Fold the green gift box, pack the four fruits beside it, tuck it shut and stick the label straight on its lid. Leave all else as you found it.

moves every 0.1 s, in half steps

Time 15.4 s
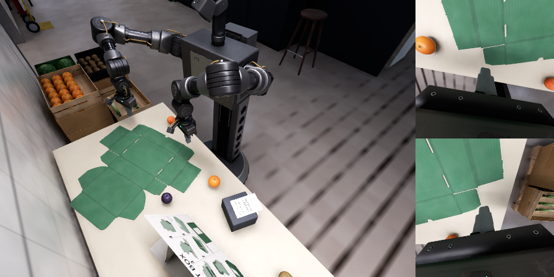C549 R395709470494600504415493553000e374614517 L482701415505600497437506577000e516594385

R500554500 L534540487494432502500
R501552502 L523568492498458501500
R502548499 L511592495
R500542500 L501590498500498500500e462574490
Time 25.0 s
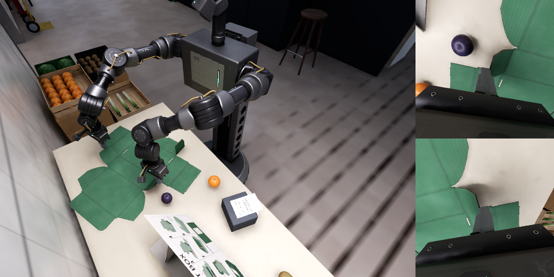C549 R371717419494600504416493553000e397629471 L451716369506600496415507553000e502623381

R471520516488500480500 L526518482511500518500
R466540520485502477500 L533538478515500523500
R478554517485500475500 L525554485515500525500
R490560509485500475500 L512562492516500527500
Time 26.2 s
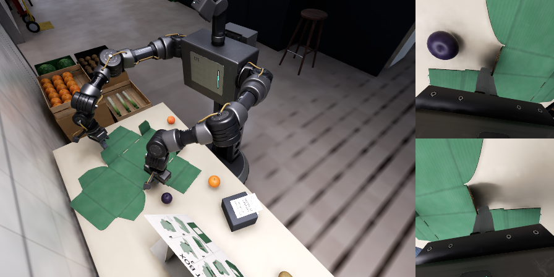C549 R376720415519597488418522552000e389635479 L445720372481598512417478552000e517630370

R548484470 L452484530e457488526
R546490473 L454490529
R543500474504500505500 L457500526496500495500
R542510472511500516500 L457512526489500484500
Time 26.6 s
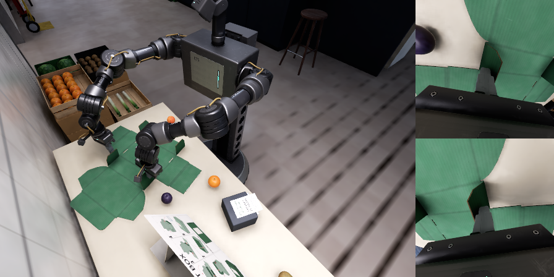C549 R385719410518598489417521552000e393633475 L437718377483598511417479552000e508628377

R541522474515500525500 L459524526485500475500
R537532477518500526500 L463532525484500473500
R529536484514500519500 L472534518486500481500
R522538488507500510500 L481536514491500490500
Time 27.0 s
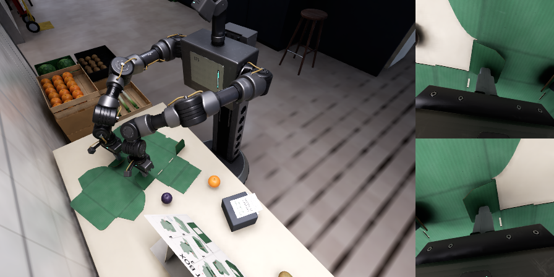C549 R392724406502600500416502554000e405636463 L430724382499600501415498553000e488632394

R512532492 L490530507497500497500
R505520496 L495522504
R502508499
R500504500 L498504501
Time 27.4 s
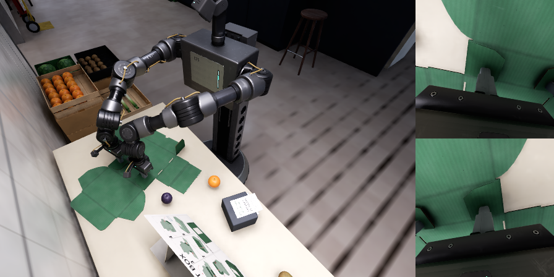C549 R394728405500600500416500554000e407639462 L428728383500600500415500553000e485636397

hold
L500502500
hold
hold
R500490500499500498500 L502478499501500504500
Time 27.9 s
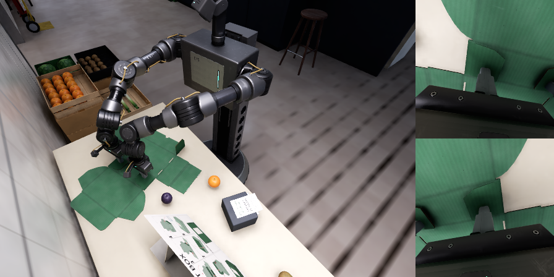C549 R394729405500600500416500554000e407639462 L428728383500600500415500553000e485636397

R498474501497500497500 L503450497504500507500
R497454503496500495500 L507418494507500509500
R497442503496500493500 L513402501507500509500
R497438503496500493500 L532416526
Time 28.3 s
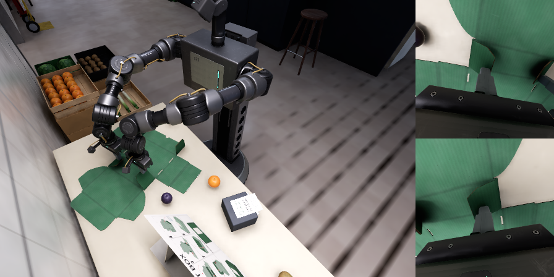C549 R393721405504600498416504554000e404633464 L429714382495600503415494553000e492626391

R495438505496500495540 L552442552504500499500
R497442518497500497540 L567468571e549458466
R500452529499500498540 L572484580503500495500
R502472545501500502540 L576494587502500493500
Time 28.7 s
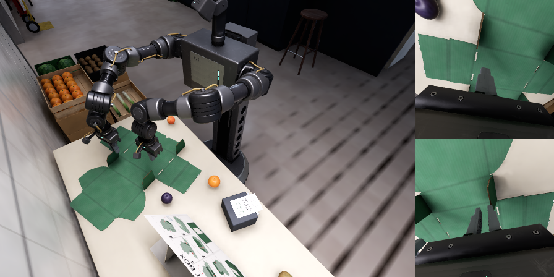C549 R392709408506600496416507553022e399625470 L442706395495600505415493553000e503616383

R508492558503500503540e460472549 L574496587502500491500
R509502562504500505540 L573496584
R511508563505500505540 L576494587502500493500
R512516557504500505540 L578494586502500491500
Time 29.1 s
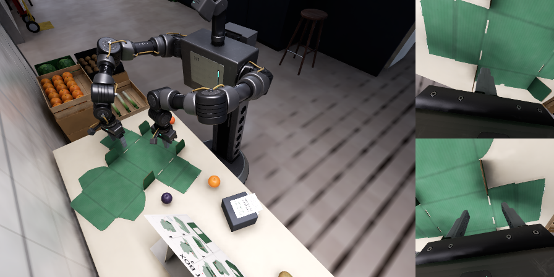C549 R394709420503600498416503554079e391621480 L457704413499600505415497553000e507615380

R510528551504500505527 L576498587502500491500e494490508
R506544538503500503500 L568506587
R504556522 L563520586501500496500
R501562510 L548550570
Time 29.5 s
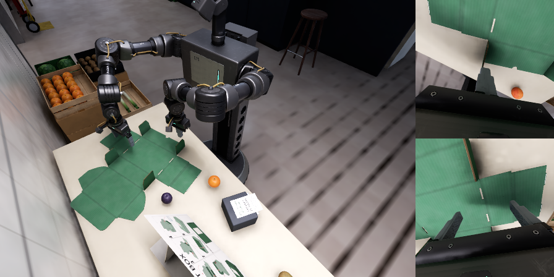C549 R396715428500600500416500554106e387625484 L469704428502600505415499553000e505614382

R501562504 L532576547
R500552500 L515580523
R499538498 L504564505
R500520500 L499536498
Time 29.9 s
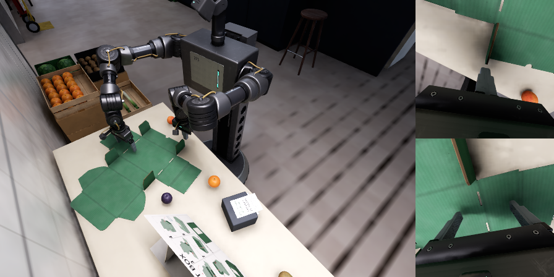C549 R395727428500600500416500554106e386632483 L475720436504600506415500553000e499627383

L499514498
hold
hold
R503512497 L501498496
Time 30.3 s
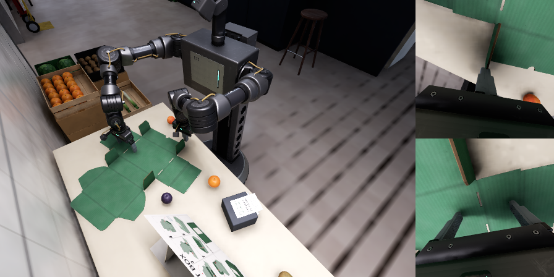C549 R396728429500600500416500554106e386633483 L475722436504600506415500553000e499628383

R505524496 L500498494
R504530499 L500500492
R502528499 L496498493
R500530500 L492490488
